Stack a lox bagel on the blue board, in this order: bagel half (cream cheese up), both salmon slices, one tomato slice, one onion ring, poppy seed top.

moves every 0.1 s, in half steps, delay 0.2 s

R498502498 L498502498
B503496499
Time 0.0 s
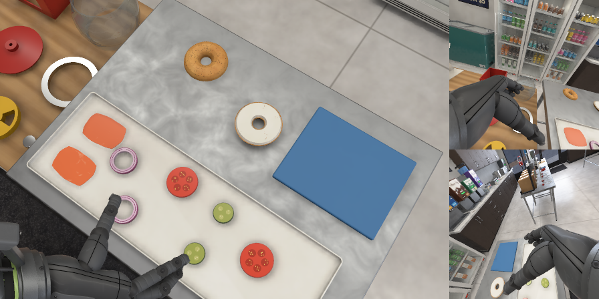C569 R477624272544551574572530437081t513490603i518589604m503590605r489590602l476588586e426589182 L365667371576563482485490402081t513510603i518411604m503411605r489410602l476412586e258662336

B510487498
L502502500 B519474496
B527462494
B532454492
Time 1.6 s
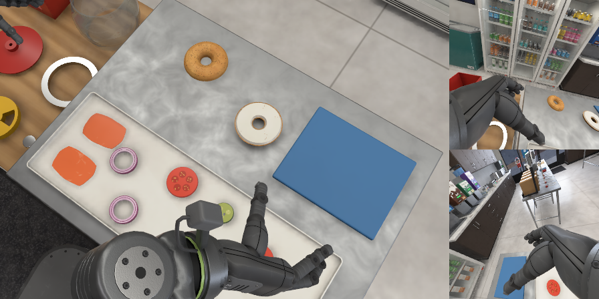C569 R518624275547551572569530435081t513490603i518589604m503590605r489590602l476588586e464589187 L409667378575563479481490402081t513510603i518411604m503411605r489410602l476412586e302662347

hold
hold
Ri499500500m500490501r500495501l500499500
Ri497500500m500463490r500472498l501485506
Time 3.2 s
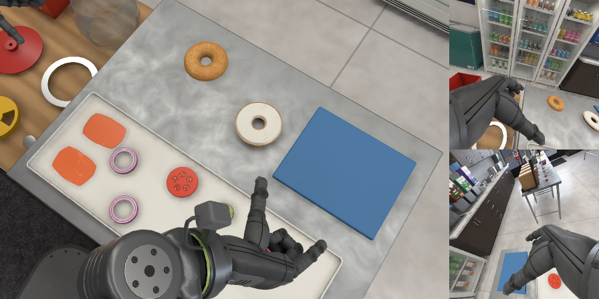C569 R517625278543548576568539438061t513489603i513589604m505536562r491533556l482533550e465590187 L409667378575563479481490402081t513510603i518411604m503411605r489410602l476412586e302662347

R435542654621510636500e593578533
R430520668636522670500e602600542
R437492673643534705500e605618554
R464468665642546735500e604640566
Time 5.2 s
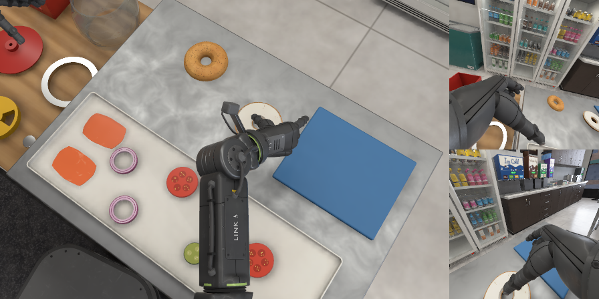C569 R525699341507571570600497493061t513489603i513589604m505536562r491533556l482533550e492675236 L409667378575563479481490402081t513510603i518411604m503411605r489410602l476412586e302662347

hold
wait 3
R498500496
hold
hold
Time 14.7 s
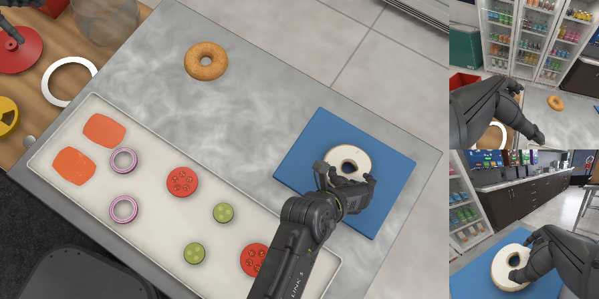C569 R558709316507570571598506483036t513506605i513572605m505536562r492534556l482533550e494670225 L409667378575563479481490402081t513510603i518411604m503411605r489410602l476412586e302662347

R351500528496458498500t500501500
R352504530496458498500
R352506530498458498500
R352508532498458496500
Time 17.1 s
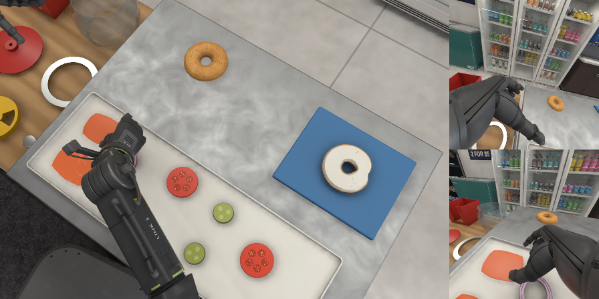C569 R440712340451580535558500582035t513507605i513572605m505537563r492534556l482533550e483688239 L409667378575563479481490402081t513510603i518411604m503411605r489410602l476412586e302662347

R494522503
R489542507e489510507
R485556509
R487554507
R489544505
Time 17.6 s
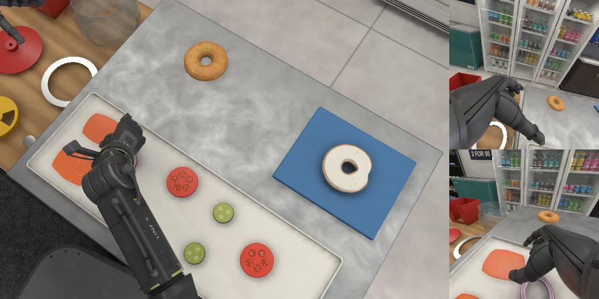C569 R439714341450579535558500582035t513507605i513572605m505537563r492534556l482533550e482689239 L409667378575563479481490402081t513510603i518411604m503411605r489410602l476412586e302662347

R494534501
R496522500
R498512500
hold
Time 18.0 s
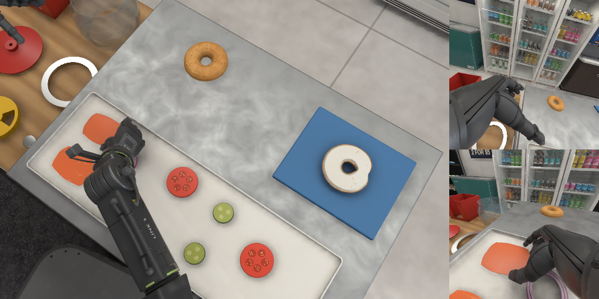C569 R437722342450579535558500582035t513507605i513572605m505537563r492534556l482533550e479691239 L409667378575563479481490402081t513510603i518411604m503411605r489410602l476412586e302662347

Rt499500500
hold
Rt498500500
Rt498502500i499497500
Rt499508500i500491500
Rt499512500i500488500
Ri500488500
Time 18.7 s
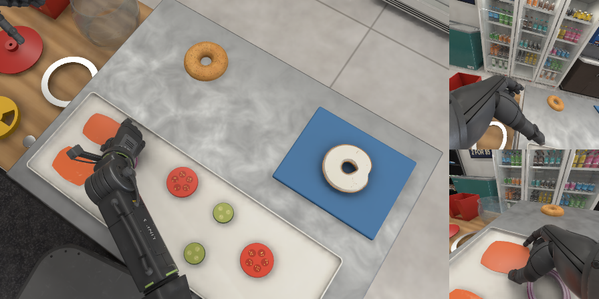C569 R437722342450579535558500582035t514506605i513572605m505537563r492534556l482533550e479691239 L409667378575563479481490402081t513510603i518411604m503411605r489410602l476412586e302662347

Rt498510500i499488500
Rt498510500i499488500
Rt498510500i500487500
Rt499510499i500491499
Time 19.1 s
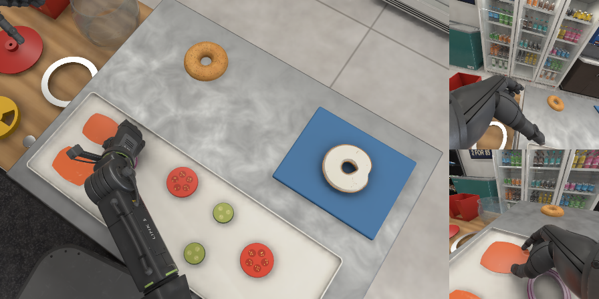C569 R437722342450579535558499582019t514518605i513561606m505537563r492534556l482533550e479691239 L409667378575563479481490402081t513510603i518411604m503411605r489410602l476412586e302662347

Rt499505500i500491499
Rt499502499
Rt500507498i502487497m500500499r500500499
Rt501515495i503480493m500500497r500500497l500500498
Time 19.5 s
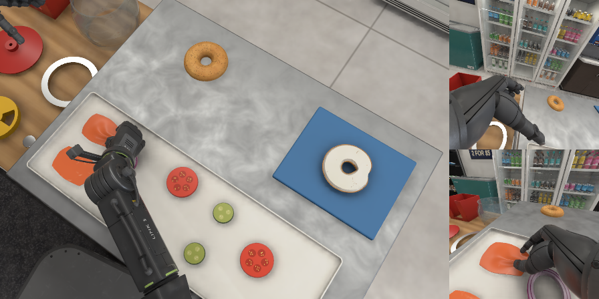C569 R437722342451579536558499582008t513525605i513555607m505537563r492534556l482533550e479691239 L409667378575563479481490402081t513510603i518411604m503411605r489410602l476412586e302662347

Rt501518494i503479492l501500498
Ri502487494m500500497
Rm500500497r500500498l501500498
Ri499487494r500500498
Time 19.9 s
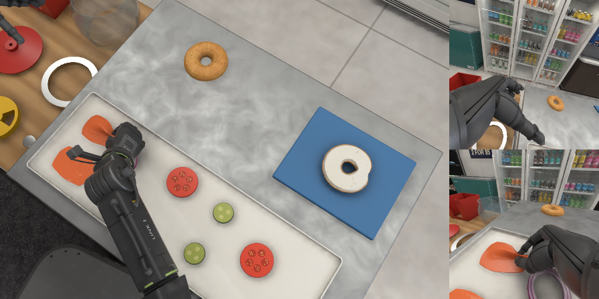C569 R437723342450579535558500582000t515531603i518543604m505537560r492534553l482533548e478692239 L409667378575563479481490402081t513510603i518411604m503411605r489410602l476412586e302662347

R500504498m500500497r500500498l500500498
R502502498t502515494r500500498l500500498
Rm500500498r499500498
R502500498i503486493m500500498r499500498l500500498
R500498498m500500498r500500498l500501498
R500484498m500500498r500501498
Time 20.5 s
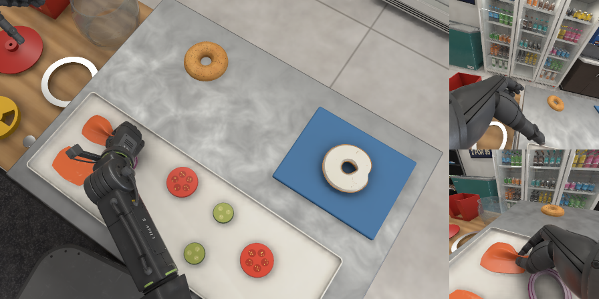C569 R437722342450579535558500582000t513531604i514544604m505537555r492534550l482533545e478692240 L409667378575563479481490402081t513510603i518411604m503411605r489410602l476412586e302662347

R500466498t502510497i502491497m500501498
R504436498t501506499i501495499l500501499
R512412497r500501499l500501500
R533402493t501507498i501494498
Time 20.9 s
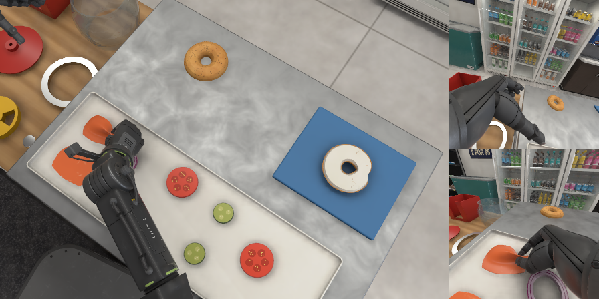C569 R437719342451580535558500582000t513531604i514544605m505538553r492535548l482534543e479691240 L409667378575563479481490402081t513510603i518411604m503411605r489410602l476412586e302662347

R549408491t501509497i501492497r500501500
R543436490500498500500t501511496i501490496
R527464493t501512496i501488496
Rt501508498i501493498r500501499
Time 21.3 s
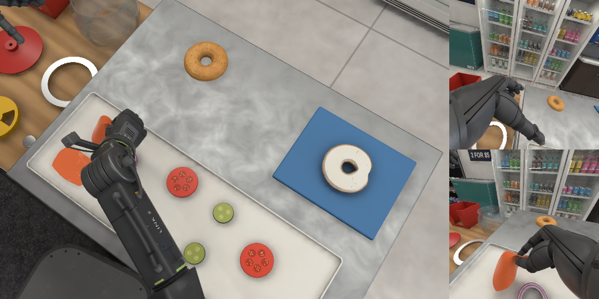C569 R442705342451580535558500582000t513531604i514544605m505538553r492536547l482535543e484686241 L409667378575563479481490402081t513510603i518411604m503411605r489410602l476412586e302662347

hold
Rt501510497i501493497m500500501
hold
Rr500500501
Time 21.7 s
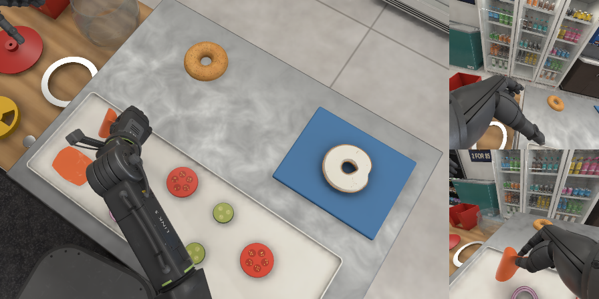C569 R444702341450580535557500582000t512530605i514543605m505538553r492536547l482535543e487682240 L409667378575563479481490402081t513510603i518411604m503411605r489410602l476412586e302662347

hold
hold
hold
hold
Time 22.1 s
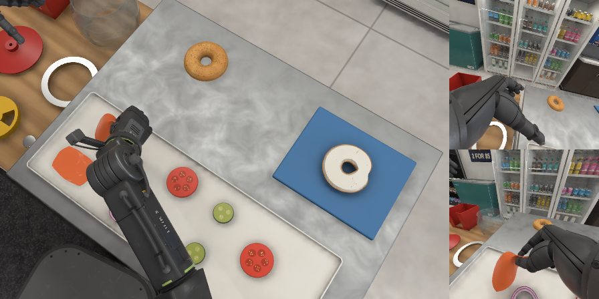C569 R444702341450580535557500582000t512530605i514543605m505538553r492536548l482535543e487682240 L409667378575563479481490402081t513510603i518411604m503411605r489410602l476412586e302662347

hold
hold
hold
hold
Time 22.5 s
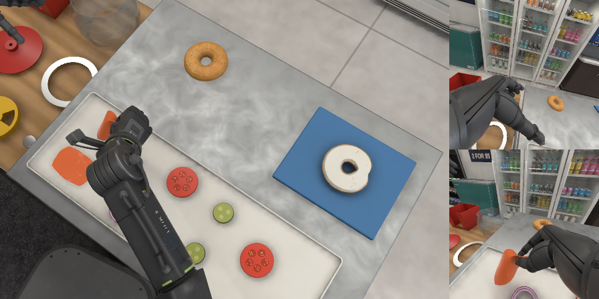C569 R444702341450580535557500582000t512530605i514543605m505538553r492536548l482535543e487682240 L409667378575563479481490402081t513510603i518411604m503411605r489410602l476412586e302662347

hold
hold
hold
hold
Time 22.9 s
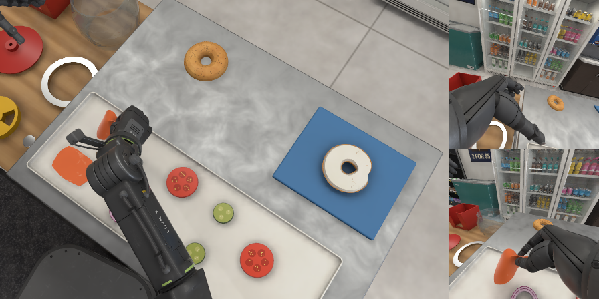C569 R444702341450580535557500582000t512530605i514543605m505538553r492536548l482535543e487682240 L409667378575563479481490402081t513510603i518411604m503411605r489410602l476412586e302662347

hold
hold
hold
hold
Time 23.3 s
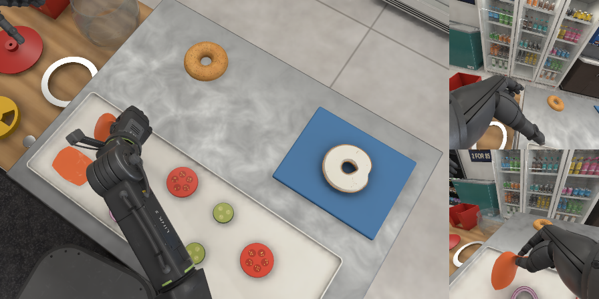C569 R444702341450580535557500582000t512530605i514543605m505538553r492536548l482535543e487682240 L409667378575563479481490402081t513510603i518411604m503411605r489410602l476412586e302662347

hold
hold
hold
hold
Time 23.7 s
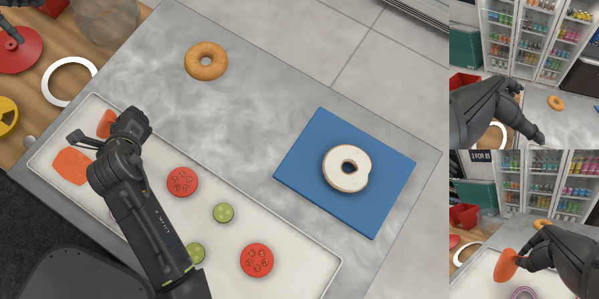C569 R444702341450580535557500582000t512530605i514543605m505538553r492536548l482535543e487682240 L409667378575563479481490402081t513510603i518411604m503411605r489410602l476412586e302662347

hold
hold
hold
hold
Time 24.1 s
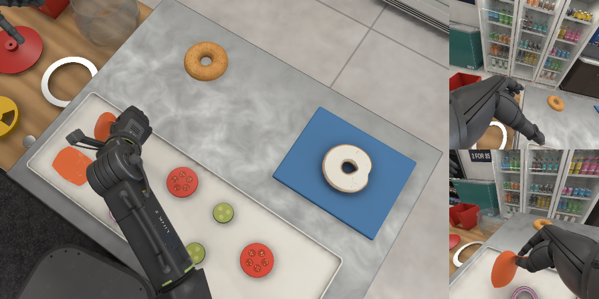C569 R444702341450580535557500582000t512530605i514543605m505538553r492536548l482535543e487682240 L409667378575563479481490402081t513510603i518411604m503411605r489410602l476412586e302662347

hold
hold
hold
hold
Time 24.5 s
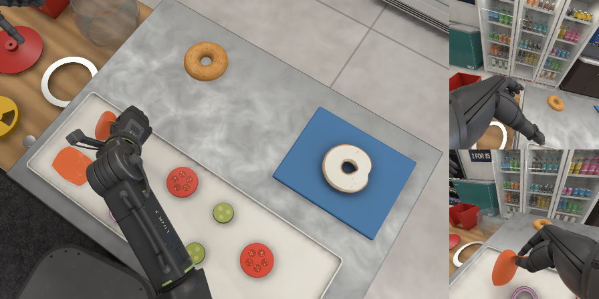C569 R444702341450580535557500582000t512530605i514543605m505538553r492536548l482535543e487682240 L409667378575563479481490402081t513510603i518411604m503411605r489410602l476412586e302662347

hold
hold
hold
hold
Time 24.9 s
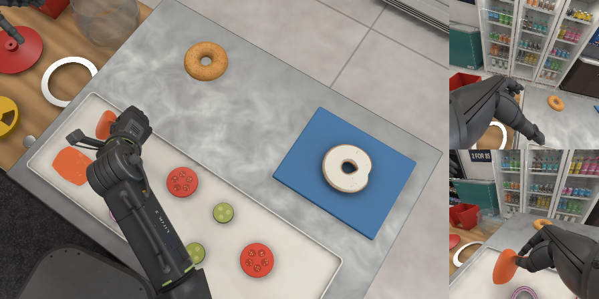C569 R444702341450580535557500582000t512530605i514543605m505538553r492536548l482535543e487682240 L409667378575563479481490402081t513510603i518411604m503411605r489410602l476412586e302662347

hold
R533500493500508500500t501509497e515478487
R570498487500516500500t501508498i501493498r500499500
R610496481500524500500i501494498m500499501l500499501
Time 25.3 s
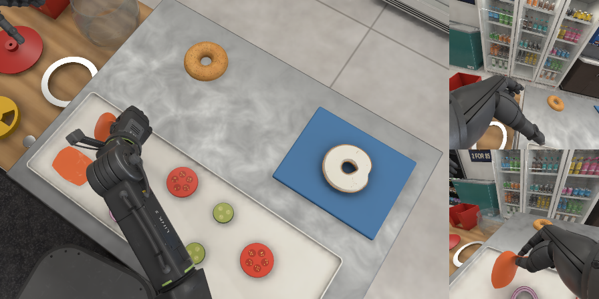C569 R444702341450580535557500582000t512530605i514543605m505538553r492536548l482535543e487682240 L409667378575563479481490402081t513510603i518411604m503411605r489410602l476412586e302662347

R633496477500528500500t501507498r500499501
R645496474502530500500m500499502
R649494472502532500500l501500501
R651494472502534500500i501495498r500500501
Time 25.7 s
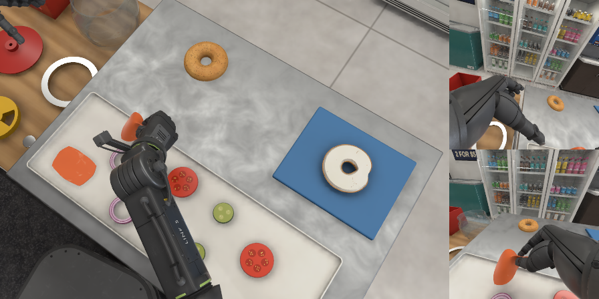C569 R461701339454579540567500575000t512530605i514544605m505537554r492535548l482534544e491677234 L409667378575563479481490402081t513510603i518411604m503411605r489410602l476412586e302662347

R653494473500534500500i501494498m500500501
R653494473500534500500l500500501e522444464
R651494472500534500500t501508498i501493498
R651494474502534500500t501509497i501492497m500500499l500500499
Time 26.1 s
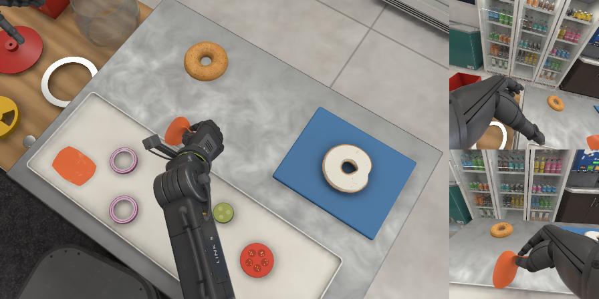C569 R484700335462579548578500562000t512530605i514544605m505537556r492535549l482534545e495669225 L409667378575563479481490402081t513510603i518411604m503411605r489410602l476412586e302662347

R651494474502534498500t502510497i502491497r499500499
R653494473502534498500t502512496i502490496m500500498r499501498
R651494472500534498500t502513496i502489496l500501499
R651494472500534500500m500501498
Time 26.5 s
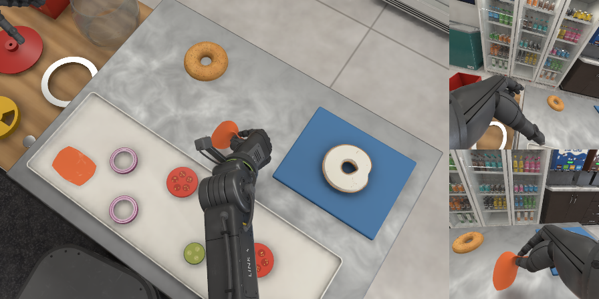C569 R508699332470578555588500547000t512530605i514543606m505537555r492535549l482534544e497662221 L409667378575563479481490402081t513510603i518411604m503411605r489410602l476412586e302662347

R651496474500534500500r500500499
R651498474502534500500l500500499
R651502474502534498500
R649506474500534498500e502510542
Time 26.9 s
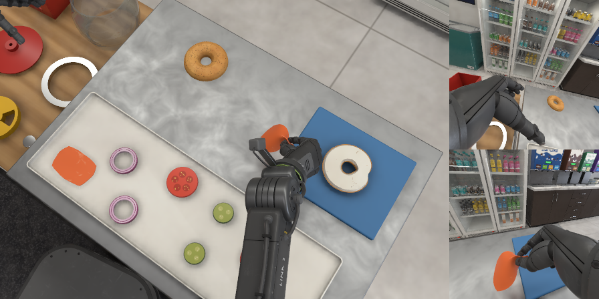C569 R532698328480578559595501531000t512530605i515543606m505538553r491536548l482535543e498660222 L409667378575563479481490402081t513510603i518411604m503411605r489410602l476412586e302662347

R639514471500532498500i501488495
R612528469500526500500
R578540465500518498500
R544546464
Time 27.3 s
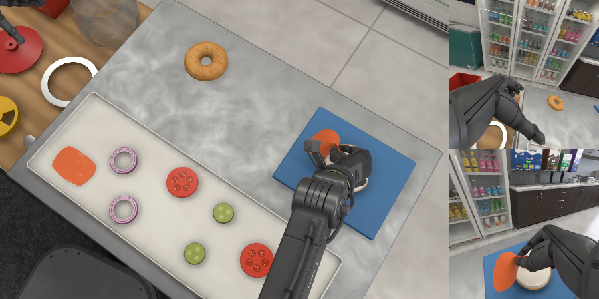C569 R556699324490578562599501515000t511530605i514543605m505538553r491536547l482535543e498662227 L409667378575563479481490402081t513510603i518411604m503411605r489410602l476412586e302662347

R520546464500506498500
R507546467
R503544468t502510497i501492497
R501544472t502507498i501494498m500500501r500500501l501500501
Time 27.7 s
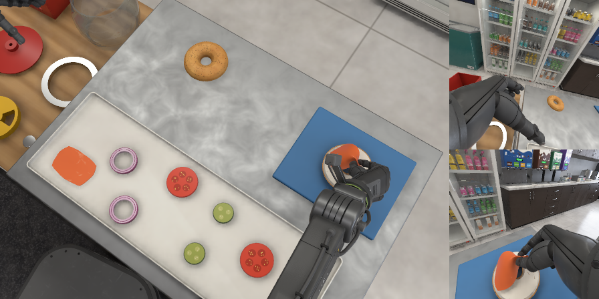C569 R564706319494578563600500509000t511531605i514543605m505538553r491536547l482535543e497664230 L409667378575563479481490402081t513510603i518411604m503411605r489410602l476412586e302662347

R500542478i501494498m500499502
R500532484t501503499i500499499m500499503r500500501l501499503
Rt501496500i499507500m500500505r500497503
Rt501491500i499513500m500500505r500499504l500498505
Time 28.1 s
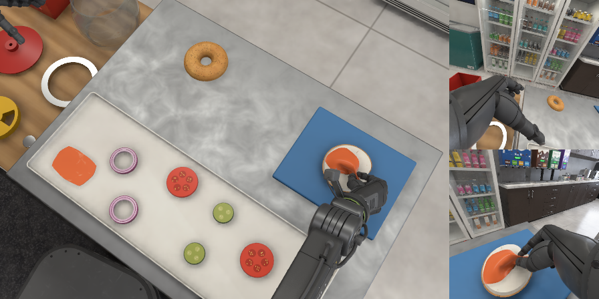C569 R564712315495578563600500508000t511530605i514544606m505537554r491536548l482535544e497665227 L409667378575563479481490402081t513510603i518411604m503411605r489410602l476412586e302662347

Rt501490500i499513500m500500503r500499503l500499503
Rt500494500m500500502r500500502
Ri499503500m500500502r500500502l500500501
Rl500500501
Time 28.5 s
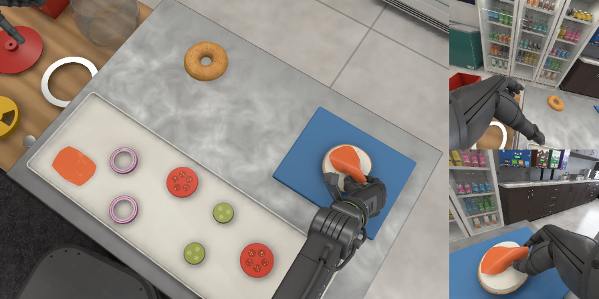C569 R564714314495578563600500508012t512522605i513556606m505537560r491534552l482533548e496666227 L409667378575563479481490402081t513510603i518411604m503411605r489410602l476412586e302662347

Rr500500502l500500501
Rm500500501r500500502l500500501
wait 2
R490482495
R479466492500498500500t500498500i500501500
R443460490500490500500t500493500i500507500
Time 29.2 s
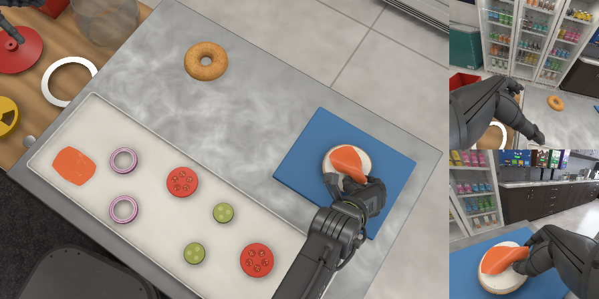C569 R564714314495578563600500508014t512521605i512558606m506537562r491534555l482533550e496666227 L409667378575563479481490402081t513510603i518411604m503411605r489410602l476412586e302662347

R404466495498480500500t500487500i500512500
R371478500498472500500t500488500i500512500
R353490504498468500500
R345498507498466500500e503438450
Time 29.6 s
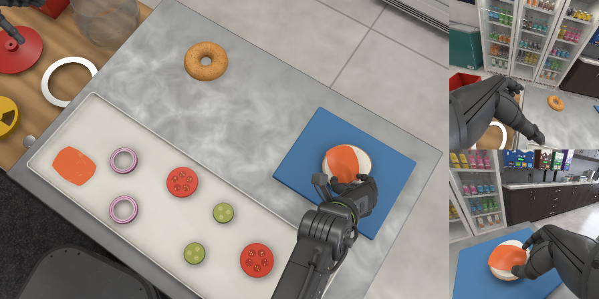C569 R556708313492578562599499513027t512512605i512567606m506537562r491534555l482533550e497662221 L409667378575563479481490402081t513510603i518411604m503411605r489410602l476412586e302662347

R340504509498464502500
R340506509500464502500
R340506509500462502500
R341506507500464502500
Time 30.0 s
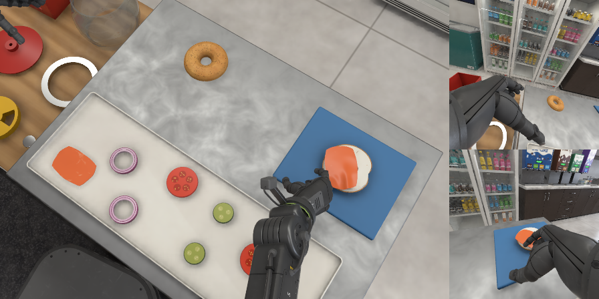C569 R533707314483579559595499530035t512507605i512572606m506537562r491534555l482533550e497654213 L409667378575563479481490402081t513510603i518411604m503411605r489410602l476412586e302662347

R342506509498464502500
R342508509498464500500
R342508509498464500500
R342508509500464500500
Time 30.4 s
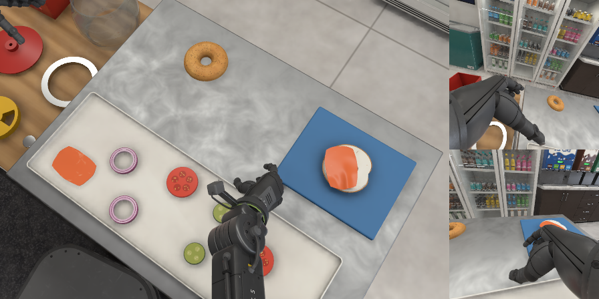C569 R509708316472579554588499547035t512507605i512572606m506537562r491534555l482533550e497650210 L409667378575563479481490402081t513510603i518411604m503411605r489410602l476412586e302662347

R342506509500464500500
R342506509500464502500
R342506509498464500500
R344506509498464500500e485562527
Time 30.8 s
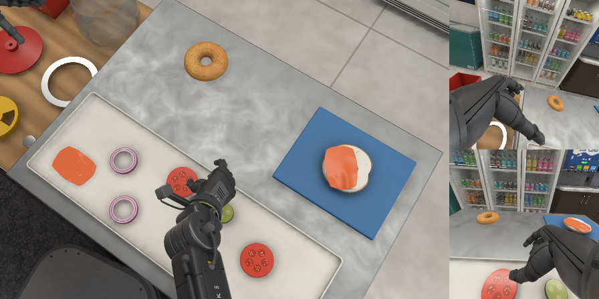C569 R484709317463580548578499562035t512507605i512572606m506537562r491534555l482533550e496655210 L409667378575563479481490402081t513510603i518411604m503411605r489410602l476412586e302662347

R344506511498464500500
R344506511500464500500
R344506511500464500500
R346506509500466500500
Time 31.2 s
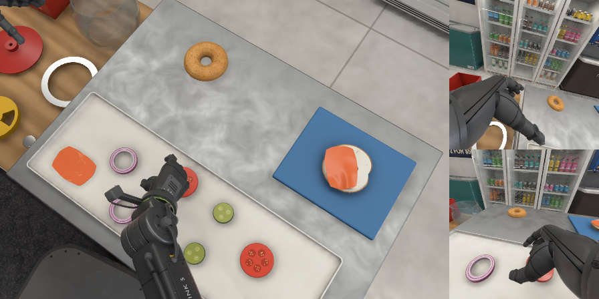C569 R460710318456581539566499575035t512507605i512572606m506537562r491534555l482533550e493666213 L409667378575563479481490402081t513510603i518411604m503411605r489410602l476412586e302662347

R350504510498466500500
R365504507498470500500
R387504507498474500500
R425502503500482500500
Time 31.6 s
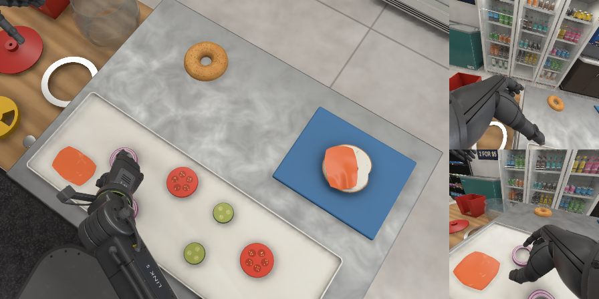C569 R437711320450581530551500586035t512507605i512572606m506537562r491534555l482533550e487680220 L409667378575563479481490402081t513510603i518411604m503411605r489410602l476412586e302662347

hold
R484500498
hold
hold
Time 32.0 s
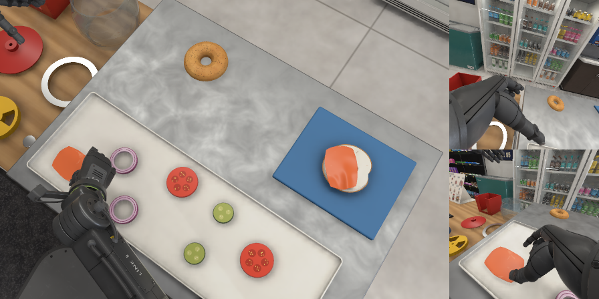C569 R425711320447581525543500590035t512507605i512572606m506537562r491534555l482533550e482687226 L409667378575563479481490402081t513510603i518411604m503411605r489410602l476412586e302662347

hold
R494526499e498502502
R488548501500500502500
R486560503
R488558503
